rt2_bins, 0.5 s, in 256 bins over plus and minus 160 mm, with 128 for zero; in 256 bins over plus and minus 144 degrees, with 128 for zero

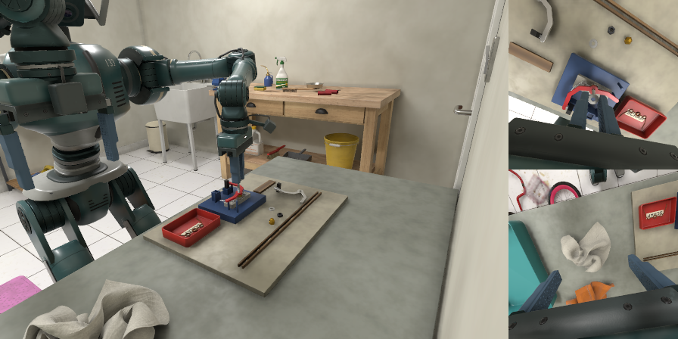R 476 -250 266, 0 0 -100, 0 100 0, 110. L 472 133 105, 0 0 -100, 25 -97 0, 17. Base. Camera 922 -444 413, -53 77 -37, 83 56 -3

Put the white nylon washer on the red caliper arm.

0 128 128 128 128 128 128 0 128 128 124 128 128 128 234 128 128 128
